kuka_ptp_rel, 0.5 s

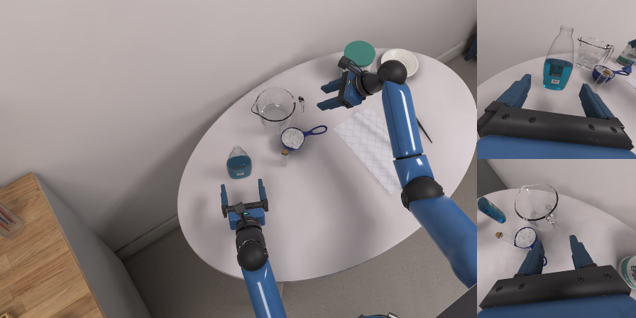R joints 22 47 69 40 -92 126, 746 -325 885, 52 48 -71, 68 -74 0, 50. L joints -15 9 102 15 -37 165, 664 19 828, 88 -41 -26, -42 -91 0, 94. Torso joints 495. Camera 165 261 2114, 40 -20 -89, -54 -84 -6

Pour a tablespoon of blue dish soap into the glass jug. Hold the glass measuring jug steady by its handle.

R: PTP_REL {A1 -1.97, A2 0.53, A3 -5.52, A4 -1.20, A5 5.26, A6 -2.19}
L: PTP_REL {A1 -1.18, A2 4.96, A3 -8.02, A4 -1.64, A5 3.39, A6 1.30}
